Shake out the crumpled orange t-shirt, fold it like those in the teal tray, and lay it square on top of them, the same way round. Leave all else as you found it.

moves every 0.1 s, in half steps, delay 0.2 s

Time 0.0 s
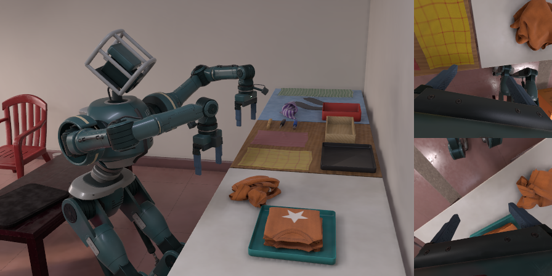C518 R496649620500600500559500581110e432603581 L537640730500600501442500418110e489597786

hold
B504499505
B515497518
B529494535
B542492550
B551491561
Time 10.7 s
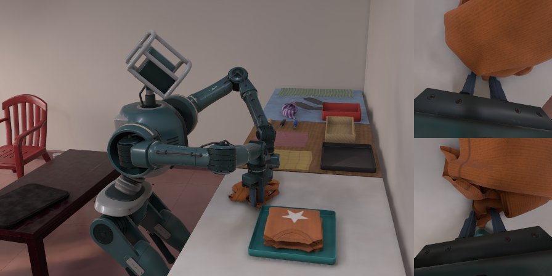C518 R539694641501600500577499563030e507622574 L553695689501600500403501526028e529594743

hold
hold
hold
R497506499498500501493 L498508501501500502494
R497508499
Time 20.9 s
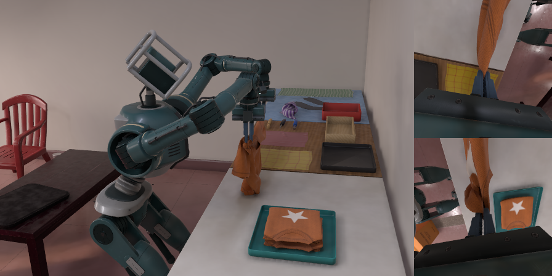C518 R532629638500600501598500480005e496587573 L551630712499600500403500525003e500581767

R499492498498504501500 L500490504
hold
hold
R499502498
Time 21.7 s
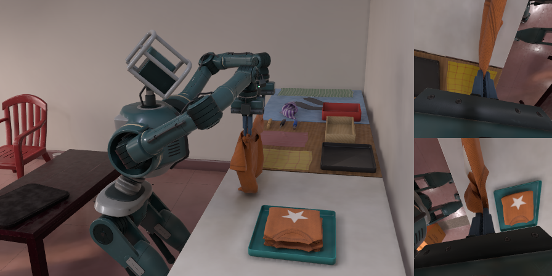C518 R531626638499600501597501474004e495585574 L551626713499600500403499525003e500580767

hold
hold
hold
hold
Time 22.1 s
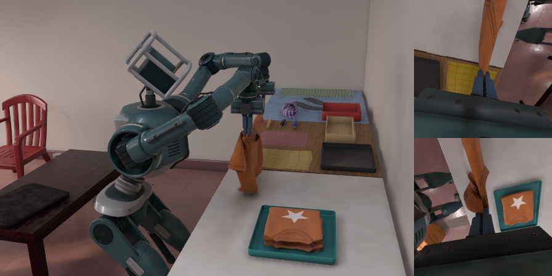C518 R531626638499600501597501474004e495585574 L551626713499600500403499525003e500580767

hold
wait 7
R502496499 L500496500
R507472500497500495500 L505470497500502493500
R513444502494500487500 L511442491499502487500
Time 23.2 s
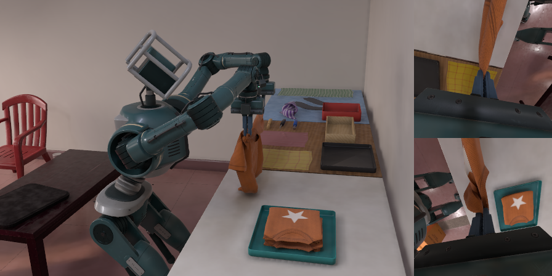C518 R531625638499600501597501474004e495585574 L551626713499600500403499525003e500580767

R517432504493498485500 L516430495498500485500
R521432504495498484500e482460528 L519432500496500486500
R525440503496500486500e476454529 L525438503496500486500
R525444503496500486500e476458529 L527444502496500486500
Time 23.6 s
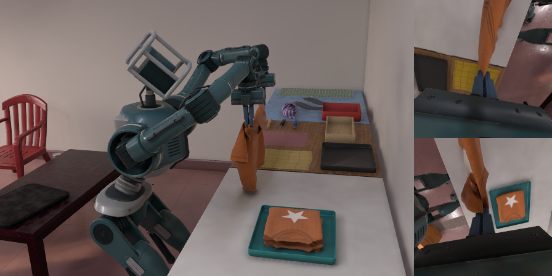C518 R534614639508600498597492475004e492578579 L553614712508600498404508526003e497576764

R527448502496500486500 L527448502499500487500
R529454501496500486500 L530454503499500487500
R532460502496500486500 L532458502496500486500
R533464501496500486500 L532464502496500486500
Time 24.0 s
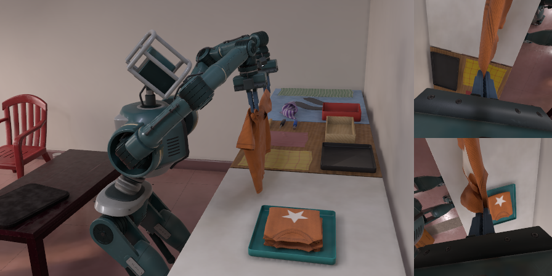C518 R541601640519598495595481476004e489572585 L560601713519598496405519526003e497573761

R535470500497502488500 L534472502496500486500
R535478500497502488500 L536478501497500488500
R535486500494500487500 L535484500497500488500
R537490499494500487500 L537490499497500488500
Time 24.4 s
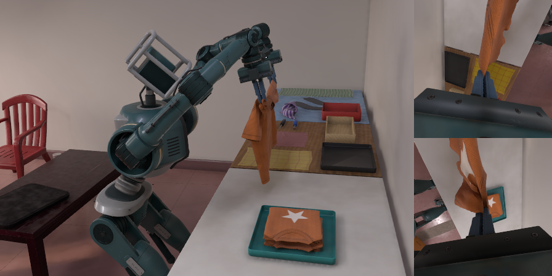C518 R548594640527596493593472476004e489570591 L567594713528596493407529525003e498571759

R542496500497500488500 L542496500496500486500
R550502497498500485500 L551502499496500486500
R558508495496500486500 L559508497496500486500
R564510493496500486500 L563510496496500486500
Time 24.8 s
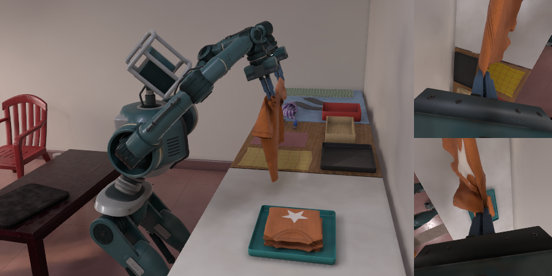C518 R557593640536593490590462477003e490571594 L576593713536593491411538524003e500572758

R570514495496500486500 L568512496495500484500
R567516494496500486500 L567514494495500484500
R561518495496502486500 L560516494497498488500
R555518494497502488500 L553518495498498489500
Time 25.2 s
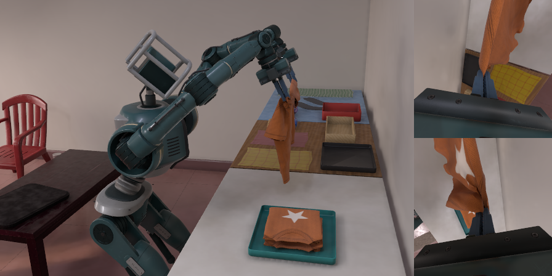C518 R569595639544589488586455478003e494575599 L588596712544589488414546523003e506574755

R539520495499500491500 L540518496499500491500
R526520496499500494500 L527518498499500494500
R514512496 L511512498
R504504500 L503504501499500498500
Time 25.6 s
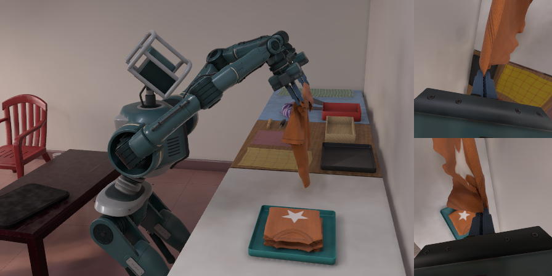C518 R580600638551585486582447479003e497578601 L599600711551585487418552522003e509575753

hold
hold
hold
hold
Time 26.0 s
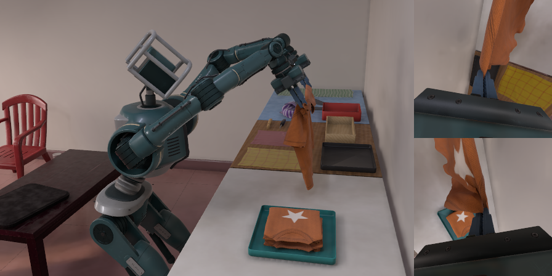C518 R580600638551585486582447479003e497578601 L600601711551585487418553522003e509576754

hold
hold
hold
hold
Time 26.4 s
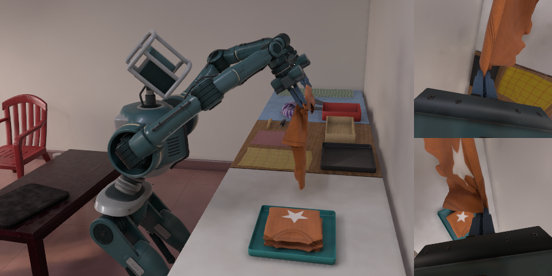C518 R580600638551585486582447479003e497578601 L600601711551585487418553522003e509576754

hold
hold
hold
hold
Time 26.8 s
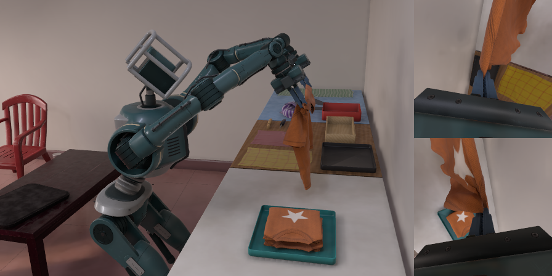C518 R580600638551585486582447479003e497578601 L600600711551585487418553522003e509576754

hold
hold
hold
hold
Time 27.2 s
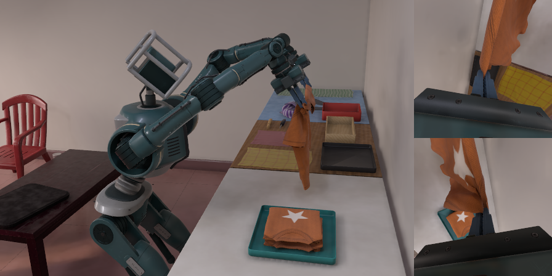C518 R580600638551585486582447479003e497578601 L600601711551585487418553522003e509576754

hold
hold
hold
hold
